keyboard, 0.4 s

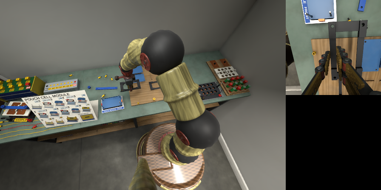R -100 790 460, 1 100 1, -20 0 98, 17. Camera 942, 0 89 45, 100 0 0

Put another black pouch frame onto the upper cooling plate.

> a96 s65 x7
